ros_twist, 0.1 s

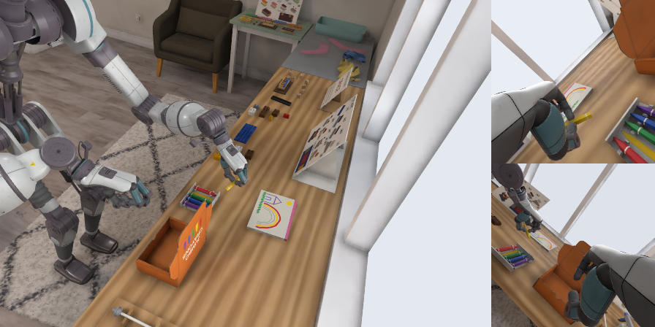R 573 -177 166, 31 1 -95, 93 22 31, 13, tips 24 35 133, 26 82 135, 9 54 92. L 775 157 70, 17 3 -98, -93 33 -15, 0, tips 24 -44 133, 27 -71 135, 9 -55 80. Base. Camera 1025 -661 916, -20 73 -66, 93 36 12

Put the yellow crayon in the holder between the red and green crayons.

right_twist: {linear: {x: 0.000, y: 0.000, z: 0.000}, angular: {x: 0.00, y: 0.00, z: 0.00}}
right_gripper: {position: 0.013}
right_thumb: {thumb_x: 0.000, thumb_y: 0.000, thumb_z: 0.000}
right_index: {index_x: 0.000, index_y: 0.000, index_z: 0.000}
right_middle: {middle_x: 0.000, middle_y: 0.000, middle_z: 0.000}
left_twist: {linear: {x: -0.101, y: -0.070, z: 0.021}, angular: {x: 0.17, y: -0.26, z: -1.26}}
left_gripper: {position: 0.000}
left_thumb: {thumb_x: 0.000, thumb_y: 0.000, thumb_z: 0.000}
left_index: {index_x: 0.000, index_y: 0.000, index_z: 0.000}
left_middle: {middle_x: 0.000, middle_y: 0.000, middle_z: 0.000}
cmd_vel: {linear: {x: 0.000, y: 0.000}, angular: {z: 0.00}}
